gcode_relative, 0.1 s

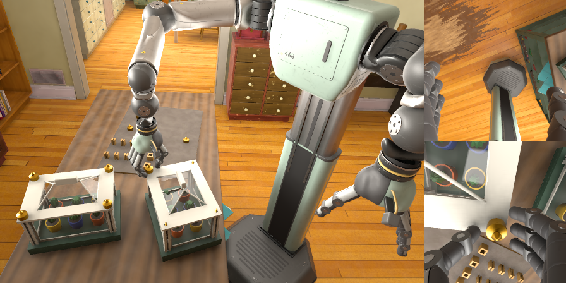R 569 -205 168, 2 0 -100, 99 -17 2, 37, tips 0 -28 145, 23 25 146, 0 27 147, -23 25 146. L 448 383 377, -1 0 -100, 40 -92 0, 126, tips 0 76 145, 23 -74 147, 0 -74 147, -23 -74 147. Base. Camera 931 440 847, -56 -56 -61, -74 67 6

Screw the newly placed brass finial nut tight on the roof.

T1 G91 G1 X0.7 Y-0.1 Z0.1 A0.0 B0.0 C11.3 S36.0
